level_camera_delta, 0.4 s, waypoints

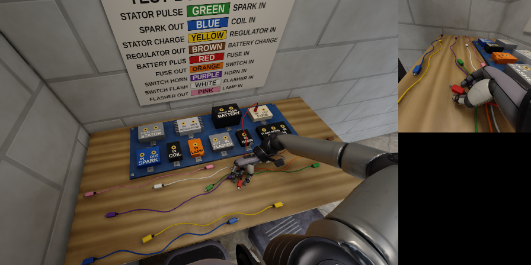R 150 599 241, -17 74 -65, -97 0 25, 14, tips 13 20 104, 13 58 105, 6 37 62, -8 34 56. Base. Head -14 52. Camera 611, 0 78 62, 100 0 0

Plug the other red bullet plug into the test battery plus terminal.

R500501500500500500495t500504501i500495501m500500500r500500499 B500500500
